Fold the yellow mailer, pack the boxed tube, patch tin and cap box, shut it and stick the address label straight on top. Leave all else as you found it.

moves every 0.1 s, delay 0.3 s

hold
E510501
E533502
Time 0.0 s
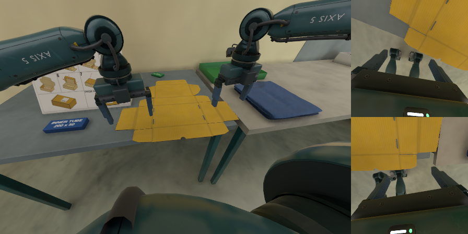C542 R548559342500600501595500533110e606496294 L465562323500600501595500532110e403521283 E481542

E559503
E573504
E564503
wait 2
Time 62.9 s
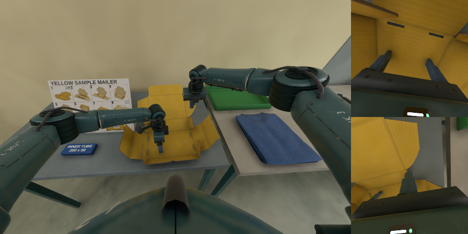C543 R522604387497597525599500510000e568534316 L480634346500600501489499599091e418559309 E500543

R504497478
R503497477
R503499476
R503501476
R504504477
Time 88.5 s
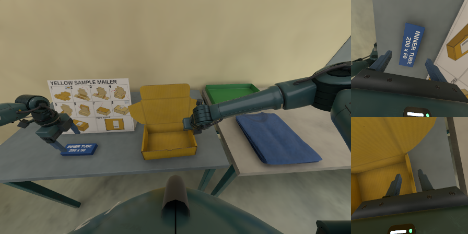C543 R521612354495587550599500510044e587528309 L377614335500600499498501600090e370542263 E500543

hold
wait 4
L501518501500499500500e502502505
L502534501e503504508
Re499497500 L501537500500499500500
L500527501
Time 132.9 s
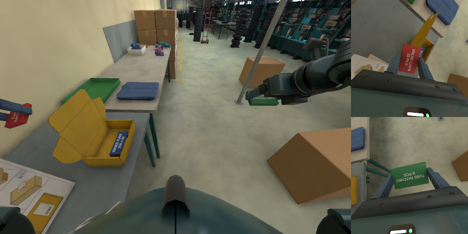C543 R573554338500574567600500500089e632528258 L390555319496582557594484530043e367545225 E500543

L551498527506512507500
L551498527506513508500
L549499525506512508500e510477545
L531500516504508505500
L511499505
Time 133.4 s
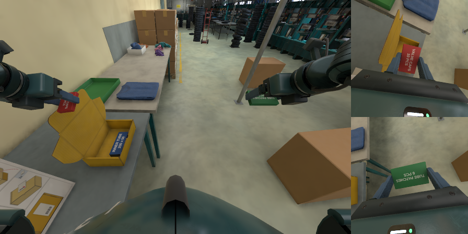C543 R573554338500574567600500500089e632528258 L420554334499576565600495507043e367532251 E500543

hold
hold
hold
hold
L499500501
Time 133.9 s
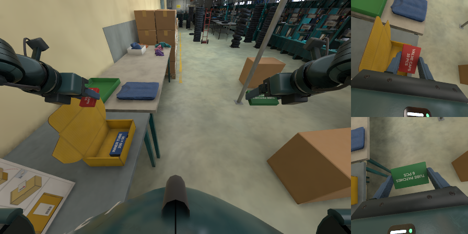C543 R573553338500574567600500500089e632528258 L428554338501574567600499500043e369528258 E500543

hold
L500500501
hold
hold
hold
B500499501
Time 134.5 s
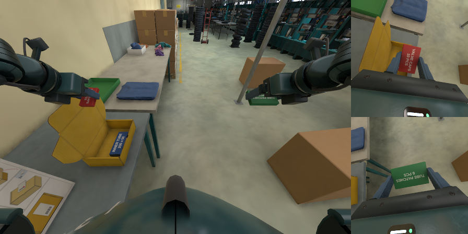C543 R573554338500574567600500500089e632528258 L428554338501574567600499500043e369528258 E500543

B501498504
B503495509
B505492515
B507489520
B508486524
B510484528
B511481533
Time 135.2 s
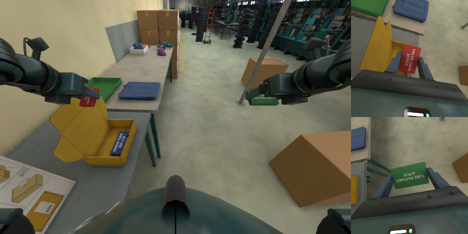C543 R573553338500574567600500500089e632528258 L428554338501574567600499500043e369528258 E500543

B513479538
B515477542
B516475546
B517473550
B519471554
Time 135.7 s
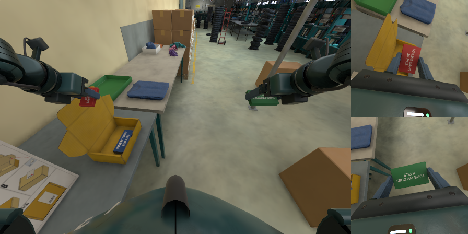C543 R573553338500574567600500500089e632528258 L428554338501574567600499500043e369528258 E500543

B520469557
B521467560
B522466562
B524465565
B524464567
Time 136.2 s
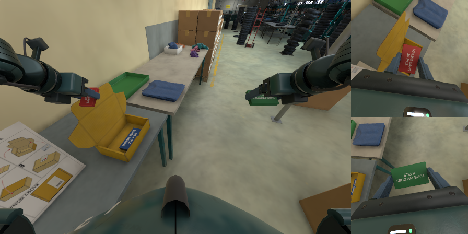C543 R573553338500574567600500500089e632528258 L428554338501574567600499500043e369528258 E500543

B525462569
B525461571
B526461572
B526461573
B527460574
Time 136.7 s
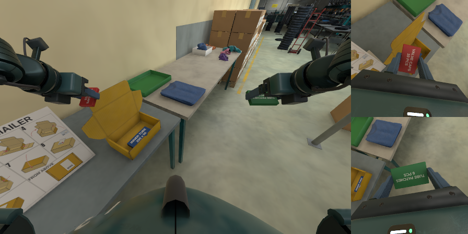C543 R573553338500574567600500500089e633528263 L428554338501574567600499500043e370528256 E500543

B527460574
B527460573
B526461573
B526462572
B525462571
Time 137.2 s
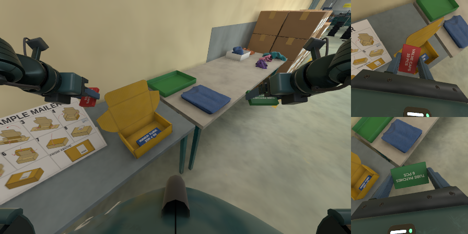C543 R573553338500574567600500500089e632528258 L428554338501574567600499500043e369528258 E500543

B525462569
B524463568
B523465565
B522466563
B521467560
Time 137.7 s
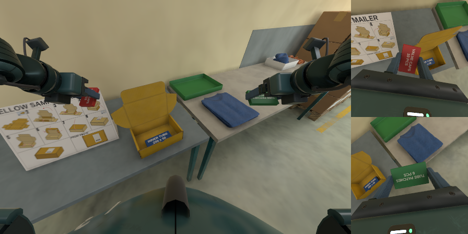C543 R573554338500574567600500500089e632528258 L428554338501574567600499500043e369528258 E500543

B520469557
B519471554
B518472550
B516474546
B515477542
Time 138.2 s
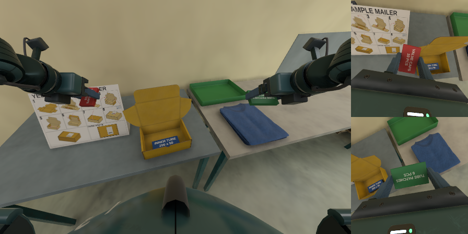C543 R573554338500574567600500500089e632528258 L428554338501574567600500500043e368528258 E500543

B513479539
L499500500 B511481534
B510484529
B508487524
B507489520
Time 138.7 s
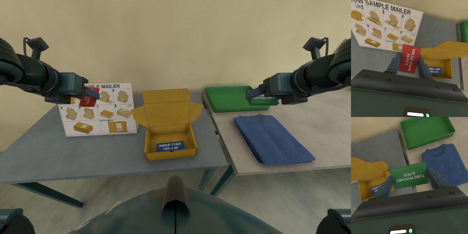C543 R573554338500574567600500500089e632528258 L428554338501574567600499500043e369528258 E500543

B505491515
B503494510
hold
hold
hold
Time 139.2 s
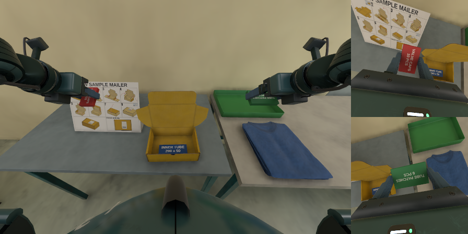C543 R573554338500574567600500500089e632528258 L428554338501574567600499500043e369528258 E500543

hold
hold
L515514503492500500500
L530529506484500500500
L540538509484499500500
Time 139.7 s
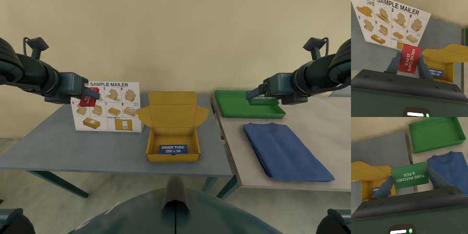C543 R573554338500574567600500500089e632528258 L428554338501574567600499500043e369528258 E500543

L542539509488499500500
L541539508492500500500
L541539509493500500500e530499542
L541539510493500500500
L541539510493500500500
